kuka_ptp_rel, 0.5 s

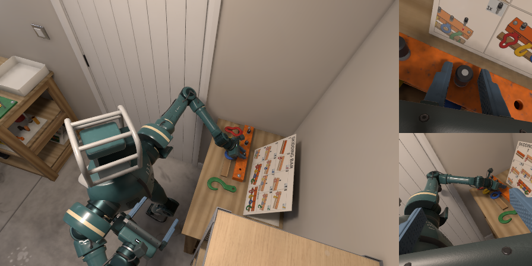R joints 74 30 -7 121 -64 81 18, 287 -81 1345, -1 98 -20, 98 -3 -18, 110. L joints 89 98 -110 118 -149 45 74, 435 518 916, 67 31 -67, 42 -91 0, 35. Torso joints 387. Base. Camera 440 -205 2063, -22 52 -83, 87 48 7

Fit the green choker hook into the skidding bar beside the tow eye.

R: PTP_REL {A1 -0.02, A2 0.05, A3 0.09, A4 0.04, A5 0.07, A6 0.01, A7 0.01}
L: PTP_REL {A1 0.66, A2 2.60, A3 3.48, A4 3.49, A5 4.44, A6 2.89, A7 -5.05}
